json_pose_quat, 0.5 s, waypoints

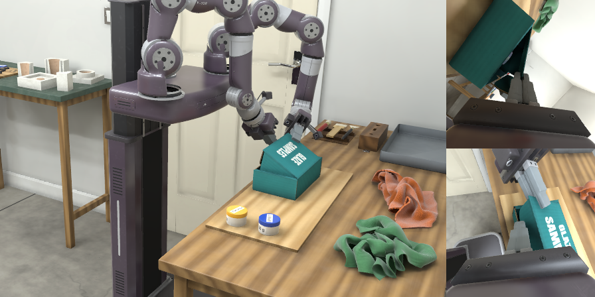R 305 83 110, 30 59 -75, 95 -12 29, 0. L 359 127 120, 25 -94 -22, 49 -8 87, 5. Base. Camera 854 -1417 660, -41 85 -34, 89 45 4
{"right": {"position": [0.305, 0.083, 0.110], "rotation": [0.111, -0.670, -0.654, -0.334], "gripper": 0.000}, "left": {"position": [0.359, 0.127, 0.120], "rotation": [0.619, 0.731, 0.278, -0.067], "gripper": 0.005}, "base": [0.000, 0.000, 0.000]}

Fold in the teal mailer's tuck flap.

{"right": {"position": [0.307, 0.062, 0.133], "rotation": [0.111, -0.672, -0.653, -0.332]}, "left": {"position": [0.350, 0.127, 0.107], "rotation": [0.644, 0.731, 0.224, -0.012], "gripper": 0.003}}
